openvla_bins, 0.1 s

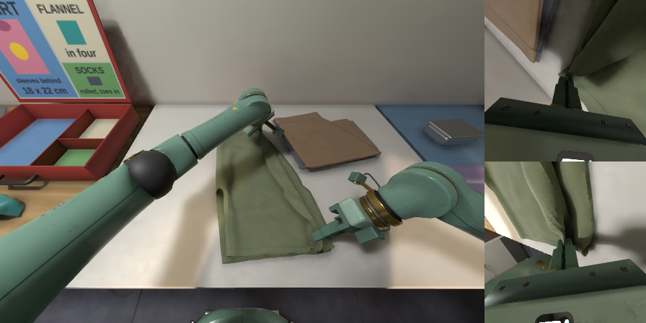R 178 172 395, -57 61 55, 81 32 49, 3. L 61 -133 648, 14 3 99, -76 64 9, 4. Base. Head 0 50. Camera 446, 0 -64 -76

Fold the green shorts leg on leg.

128 127 128 128 128 128 30 128 128 128 128 128 128 31 128 128 128 128 128
